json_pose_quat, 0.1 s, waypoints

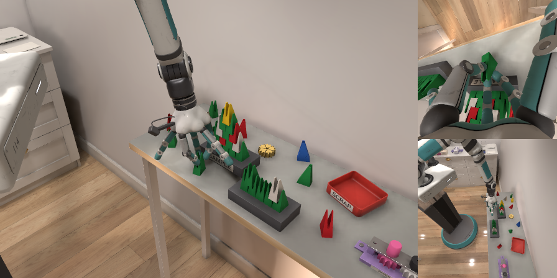R 475 262 45, 17 -20 -96, 64 76 -5, 16, tips 0 -16 148, 113 -36 129, 10 13 148, -9 13 148, -113 -37 129. Base. Camera 352 -503 652, 16 80 -58, 98 -20 -2
{"arm": {"position": [0.475, 0.262, 0.045], "rotation": [0.114, 0.336, 0.933, -0.069], "gripper": 0.016, "thumb": [0.000, -0.016, 0.148], "index": [0.113, -0.036, 0.129], "middle": [0.010, 0.013, 0.148], "ring": [-0.009, 0.013, 0.148], "little": [-0.113, -0.037, 0.129]}, "base": [0.000, 0.000, 0.000]}

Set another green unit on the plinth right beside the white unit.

{"arm": {"position": [0.476, 0.261, 0.050], "rotation": [0.111, 0.340, 0.931, -0.068], "gripper": 0.001, "thumb": [0.000, -0.009, 0.144], "index": [0.107, -0.034, 0.134], "middle": [0.007, 0.008, 0.144], "ring": [-0.006, 0.008, 0.144], "little": [-0.107, -0.035, 0.134]}}
